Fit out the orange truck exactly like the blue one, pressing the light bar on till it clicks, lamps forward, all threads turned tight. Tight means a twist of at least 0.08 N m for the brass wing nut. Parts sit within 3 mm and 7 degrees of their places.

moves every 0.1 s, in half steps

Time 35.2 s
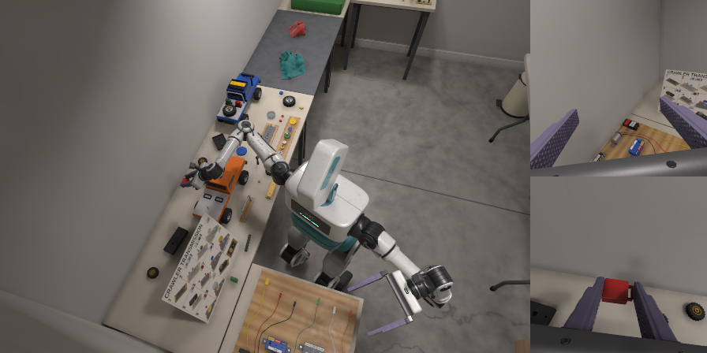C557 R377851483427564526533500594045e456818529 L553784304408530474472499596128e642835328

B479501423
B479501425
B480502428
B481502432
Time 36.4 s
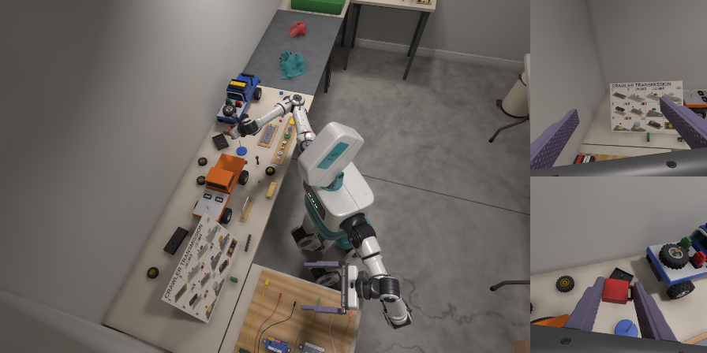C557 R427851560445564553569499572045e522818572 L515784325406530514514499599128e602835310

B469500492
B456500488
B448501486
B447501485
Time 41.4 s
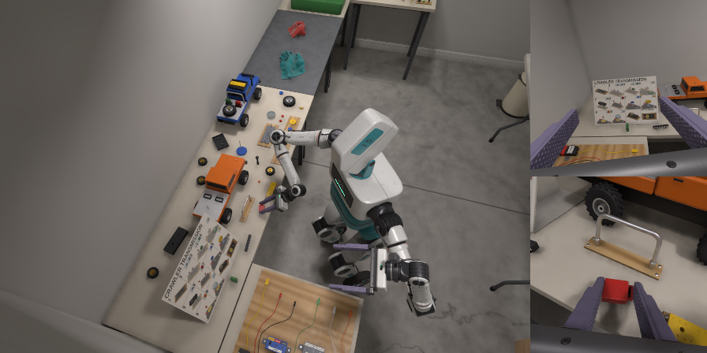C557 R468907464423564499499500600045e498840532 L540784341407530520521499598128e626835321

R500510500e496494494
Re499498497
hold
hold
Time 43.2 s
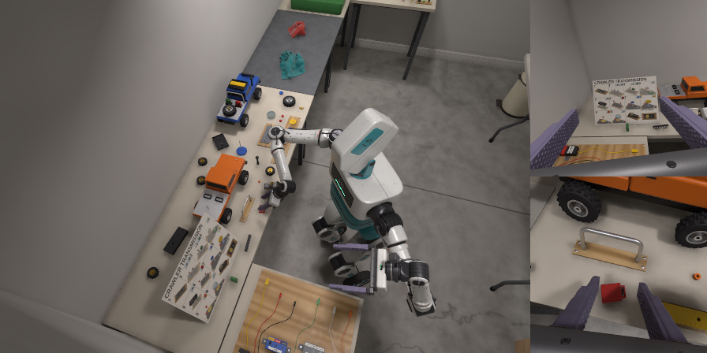C557 R470896465445583513523500597060e496832530 L540784341407530520521499598128e626835321

R515464501486540455500e496478498
R515464501481540457500e500480509
R512464499478540458500
R512466499475540461500
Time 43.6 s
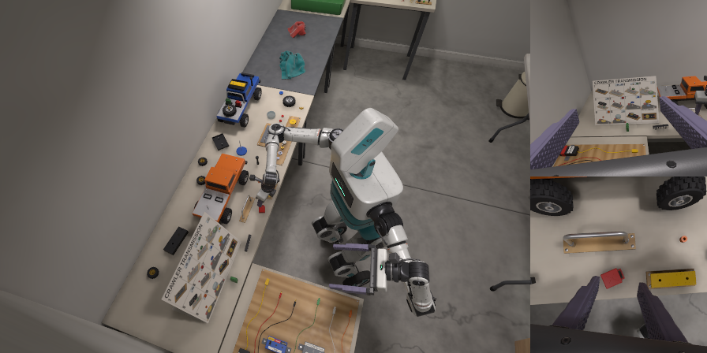C557 R473886465484598510555500583060e496828531 L540784341407530520521499598128e626835321

R509466500472540462500
R505470503470540465500
R500476504467540468500
R495488511466540470500
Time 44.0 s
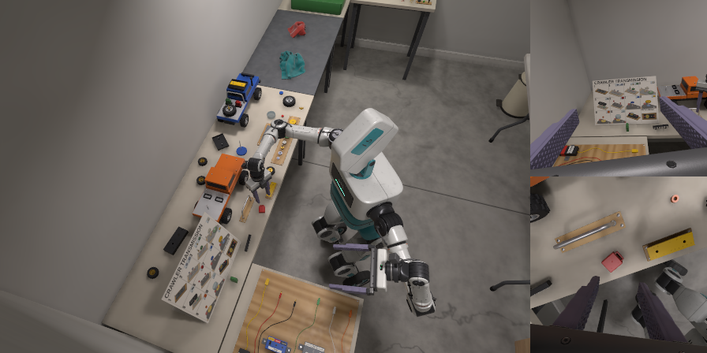C557 R474880466510599487578500562060e499829539 L540784341407530520521499598128e626835321

R489500513462540473500
R490514506460540476500
R493522501459540480500
R494528495457538483500
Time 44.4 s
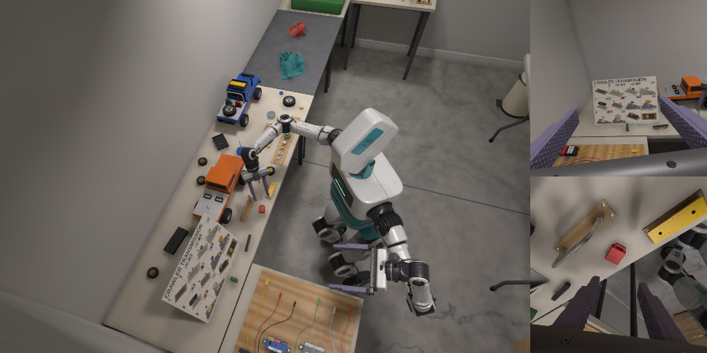C557 R472883467517587453594500535060e507835553 L540784341407530520521499598128e626835321

R495530493456538485500
R495530491456538490500
R494528490459536493500
R495522493466530497500
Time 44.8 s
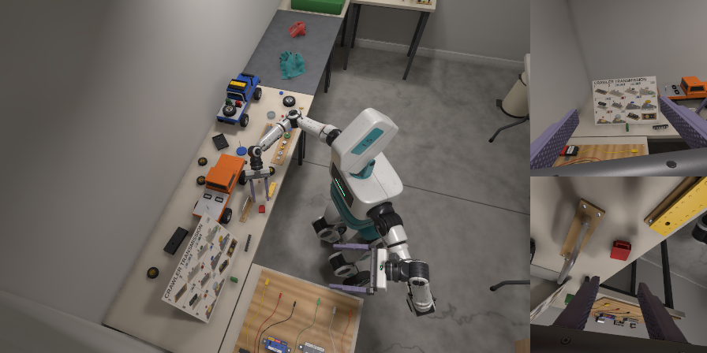C557 R471890465506566425600500508060e520840566 L540784341407530520521499598128e626835321

R495516497478520500500
R496508498489510499500
hold
hold
hold
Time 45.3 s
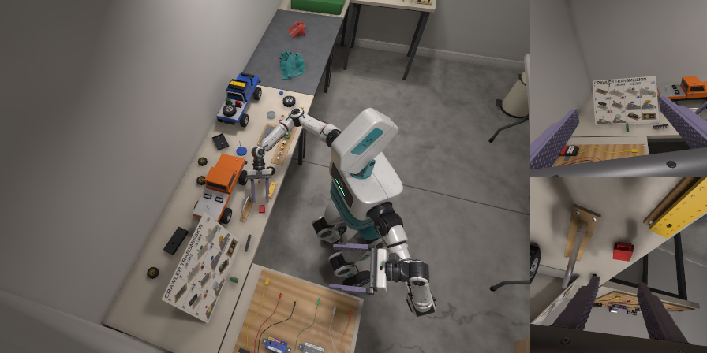C557 R470891465501560420600500501060e524841569 L540784341407530520521499598128e626835321

hold
hold
R498500499
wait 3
R500518500500500500496
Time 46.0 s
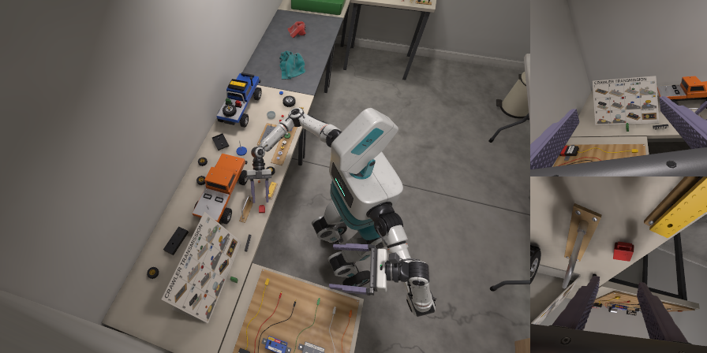C557 R470891464501560420600500501060e524841569 L540784341407530520521499598128e626835321

R501536498
R501544498
R500546500
R500542500499500502496
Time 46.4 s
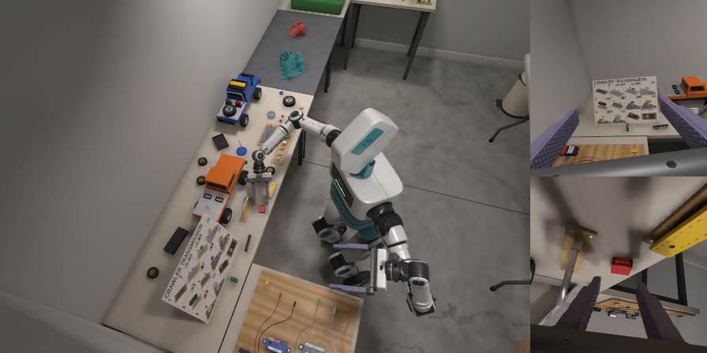C557 R470900464501560420600500501056e524845567 L540784341407530520521499598128e626835321

R500534500
R500528500500502500496
R500526500
R500516500
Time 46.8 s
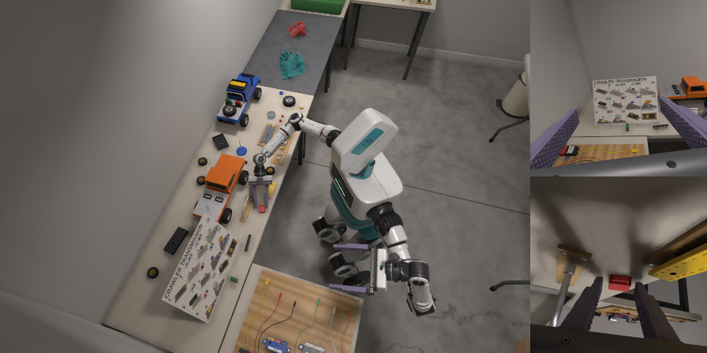C557 R470906464500560420600500500050e524848566 L540784341407530520521499598128e626835321

hold
R500500500502500501497
hold
hold
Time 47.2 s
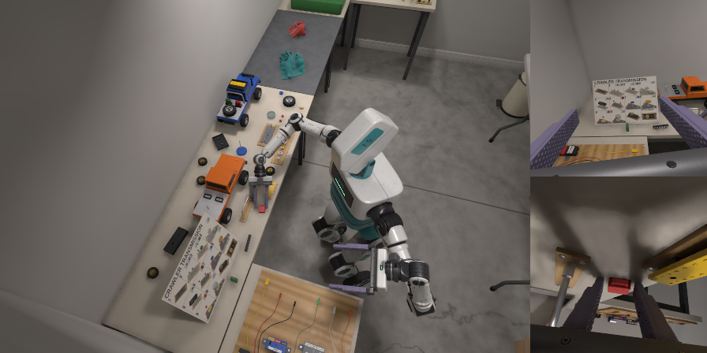C557 R470908464500560420600500500047e524848566 L540784341407530520521499598128e626835321

R499498502
R499498502500498500496
hold
R500500500500500500496
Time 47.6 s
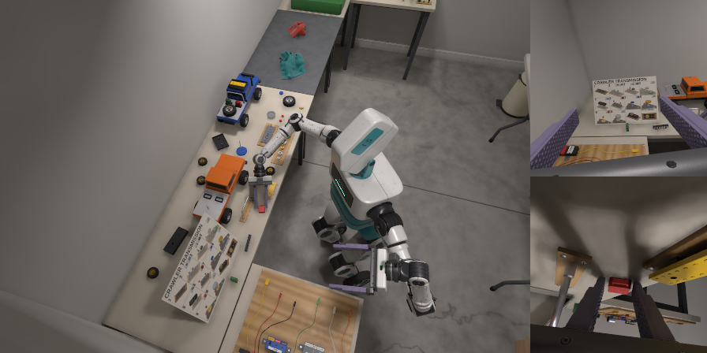C557 R470907464501560420600500501039e524848566 L540784341407530520521499598128e626835321

hold
R500500500500500500496
hold
R500500500498500499496
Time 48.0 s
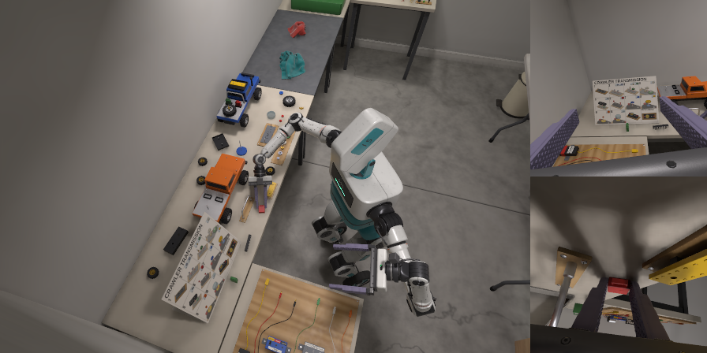C557 R470907464501560420600500501034e524848566 L540784341407530520521499598128e626835321

hold
R500498500500500500500
R500482500503496499500
R500464500506490501496
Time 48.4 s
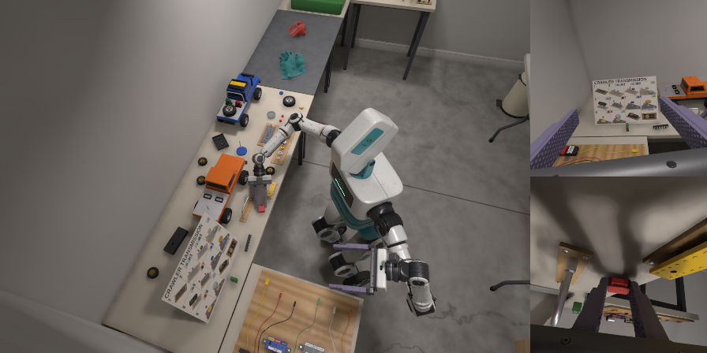C557 R470905464503561421600500503033e524847566 L540784341407530520521499598128e626835321

R497450501514476503500
R496444505521462503500
R492440507526454506500
R491438509528450507500
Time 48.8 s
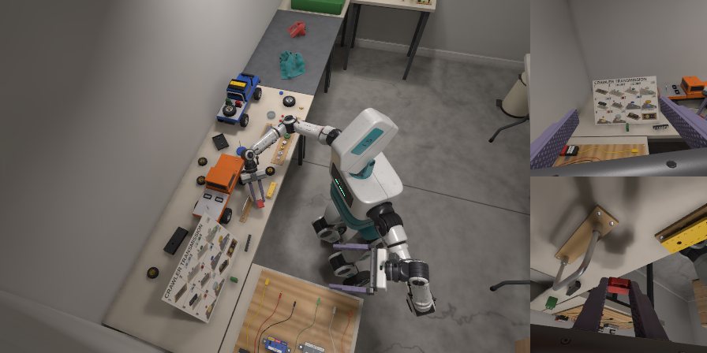C557 R469892466521573435595501532033e514844559 L540784341407530520521499598128e626835321

R491436509529450510500
R491436509527448513500
R488436510525448517500
R486436511523450518500
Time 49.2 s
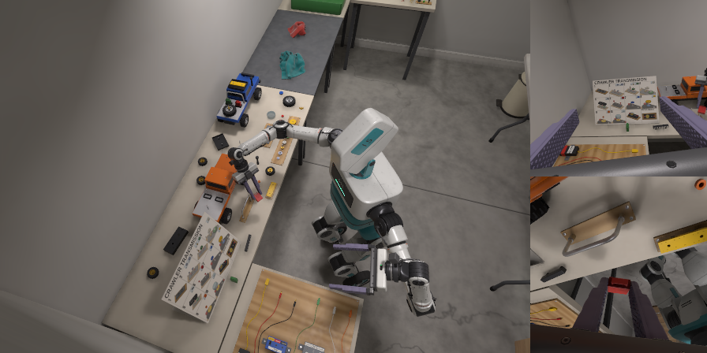C557 R466877468533586462575500566033e501835543 L540784341407530520521499598128e626835321

R484436510521450521500
R480438508518448522500e474428448
R476442508517448524500e483412456 Le500498500
R470444507514450527500e492412465
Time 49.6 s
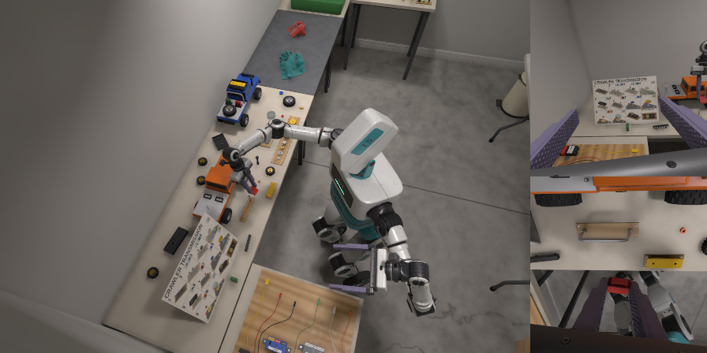C557 R461864470527595487543500590033e495820531 L540784341407530520521499598128e626835321

R463452507511450528500e501420471
R455458505508450529500e503436475
R450464502506448529500e506452483
R445470500501448530500e503468488
